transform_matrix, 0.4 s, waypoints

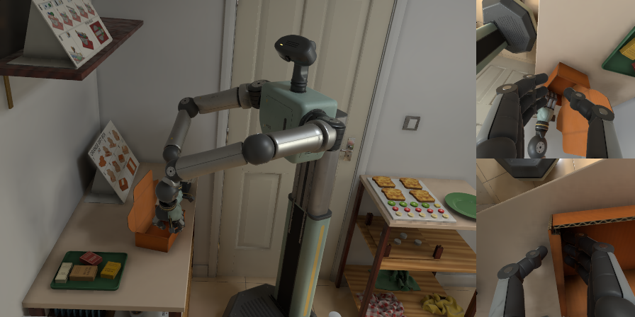R 494 -213 875, 4 1 -100, 65 75 3, 26, tips 0 -23 145, 23 20 147, 0 21 147, -23 21 147. L 613 70 1043, -18 -38 -91, 96 -28 -7, 25, tips 0 23 145, 23 -21 146, 0 -20 146, -23 -21 147. Base. Camera 1047 1286 1972, -45 -78 -44, -88 46 8
right matrix: -0.754 0.655 0.045 0.494 0.656 0.755 0.007 -0.213 -0.029 0.034 -0.999 0.875; gripper: 0.026; thumb: 0.000 -0.023 0.145; index: 0.023 0.020 0.147; middle: 0.000 0.021 0.147; ring: -0.023 0.021 0.147
left matrix: 0.229 0.957 -0.177 0.613 0.879 -0.282 -0.384 0.070 -0.418 -0.068 -0.906 1.043; gripper: 0.025; thumb: 0.000 0.023 0.145; index: 0.023 -0.021 0.146; middle: 0.000 -0.020 0.146; ring: -0.023 -0.021 0.147
base: 0.000 0.000 0.000

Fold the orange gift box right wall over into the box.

right matrix: -0.771 0.636 0.028 0.494 0.633 0.771 -0.064 -0.216 -0.062 -0.032 -0.998 0.939; gripper: 0.033; thumb: 0.000 -0.026 0.145; index: 0.023 0.025 0.147; middle: 0.000 0.025 0.147; ring: -0.023 0.025 0.147
left matrix: 0.218 0.961 -0.172 0.613 0.886 -0.268 -0.379 0.070 -0.410 -0.070 -0.909 1.043; gripper: 0.026; thumb: 0.000 0.023 0.144; index: 0.023 -0.021 0.147; ring: -0.023 -0.021 0.146
base: -0.001 0.000 0.000
